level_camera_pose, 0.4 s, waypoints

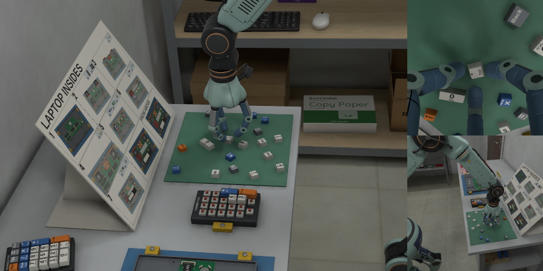R -21 928 1281, 1 100 0, 37 -1 -93, 26, tips 0 -21 146, 18 11 146, -18 11 147. Base. Camera 960, -5 59 81, 100 8 0
R495732570501600500537499407026t500500500i500500500m500500500 B500500500

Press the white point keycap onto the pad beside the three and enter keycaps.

R495733570500600500539500408027m500501499 B501500500
